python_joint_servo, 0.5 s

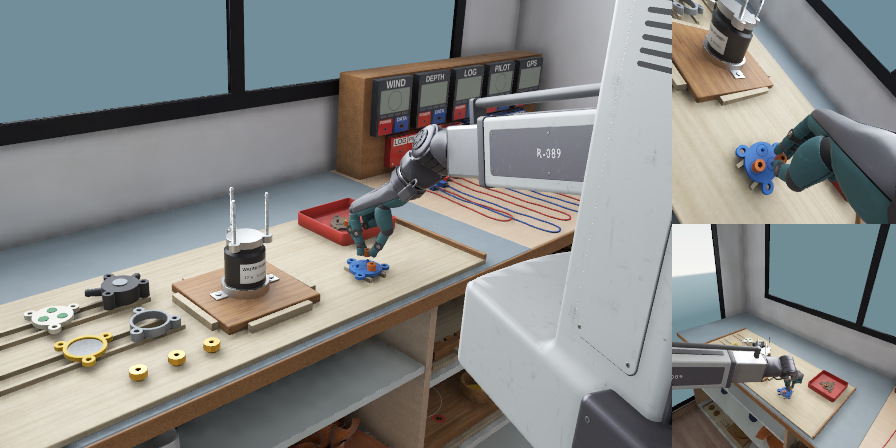R joints 0 74 86 32 -50 -58, 665 89 53, 0 -1 -100, 73 68 -1, 7, tips 15 39 121, 23 59 122, 6 63 123, -8 28 64, -17 31 57. Torso joints 710. Base. Camera -399 533 572, 87 -31 -38, -32 -95 3
arm.servo_j([-0.005, 1.292, 0.086, 0.553, -0.869, -1.013])
arm.gripper.move(0.007)
arm.move_thumb(0.015, 0.039, 0.121)
arm.move_index(0.023, 0.059, 0.122)
arm.move_middle(0.006, 0.063, 0.123)
arm.move_ring(-0.008, 0.028, 0.064)
arm.move_little(-0.017, 0.031, 0.057)
torso.move(0.710)
base.move(0.000, 0.000, 0.000)

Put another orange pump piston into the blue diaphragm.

arm.servo_j([-0.003, 1.272, 0.089, 0.563, -0.853, -1.028])
arm.gripper.move(0.000)
arm.move_thumb(0.016, 0.048, 0.118)
arm.move_index(0.023, 0.056, 0.121)
arm.move_middle(0.005, 0.058, 0.121)
arm.move_ring(-0.008, 0.028, 0.063)
arm.move_little(-0.016, 0.031, 0.058)
